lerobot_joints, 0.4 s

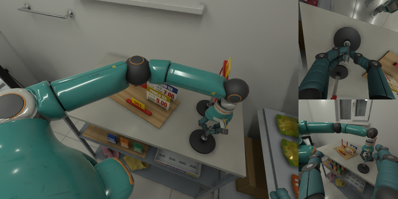R joints 9 53 33 137 124 -59 55, 321 -195 1171, 33 94 -7, 94 -33 8, 126, tips 0 -75 146, 12 74 147, -12 74 147. L joints 101 23 -76 58 -89 89 -168, 559 -7 941, 1 2 -100, -73 69 0, 3, tips 0 10 144, 12 -9 145, -12 -12 146. Torso joints 470. Base. Camera 176 -114 1487, 38 53 -76, 82 -57 1
{"right_j1.pos": 8.8, "right_j2.pos": 52.9, "right_j3.pos": 33.0, "right_j4.pos": 137.2, "right_j5.pos": 124.2, "right_j6.pos": -59.4, "right_j7.pos": 55.3, "right_grip.pos": 100, "right_thumb_x.pos": 0.0, "right_thumb_y.pos": -74.9, "right_thumb_z.pos": 145.6, "right_index_x.pos": 11.5, "right_index_y.pos": 73.6, "right_index_z.pos": 146.7, "right_middle_x.pos": -11.5, "right_middle_y.pos": 73.6, "right_middle_z.pos": 146.7, "left_j1.pos": 100.7, "left_j2.pos": 22.7, "left_j3.pos": -75.6, "left_j4.pos": 57.7, "left_j5.pos": -89.4, "left_j6.pos": 88.5, "left_j7.pos": -167.7, "left_grip.pos": 3, "left_thumb_x.pos": 0.0, "left_thumb_y.pos": 10.0, "left_thumb_z.pos": 144.2, "left_index_x.pos": 11.5, "left_index_y.pos": -8.9, "left_index_z.pos": 145.0, "left_middle_x.pos": -11.5, "left_middle_y.pos": -11.7, "left_middle_z.pos": 145.9, "t1.pos": 469.7, "forward.pos": 0.0, "left.pos": 0.0, "turn_left.pos": 0.0}

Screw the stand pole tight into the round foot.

{"right_j1.pos": 8.9, "right_j2.pos": 53.0, "right_j3.pos": 33.0, "right_j4.pos": 137.2, "right_j5.pos": 124.2, "right_j6.pos": -59.4, "right_j7.pos": 55.3, "right_grip.pos": 100, "right_thumb_x.pos": 0.0, "right_thumb_y.pos": -74.9, "right_thumb_z.pos": 145.6, "right_index_x.pos": 11.5, "right_index_y.pos": 73.6, "right_index_z.pos": 146.8, "right_middle_x.pos": -11.5, "right_middle_y.pos": 73.6, "right_middle_z.pos": 146.8, "left_j1.pos": 101.0, "left_j2.pos": 22.3, "left_j3.pos": -75.8, "left_j4.pos": 57.0, "left_j5.pos": -89.1, "left_j6.pos": 88.7, "left_j7.pos": -139.6, "left_grip.pos": 9, "left_thumb_x.pos": 0.0, "left_thumb_y.pos": 14.4, "left_thumb_z.pos": 144.5, "left_index_x.pos": 11.5, "left_index_y.pos": -13.1, "left_index_z.pos": 145.2, "left_middle_x.pos": -11.5, "left_middle_y.pos": -16.4, "left_middle_z.pos": 146.2, "t1.pos": 469.6, "forward.pos": -0.2, "left.pos": 0.0, "turn_left.pos": 0.0}
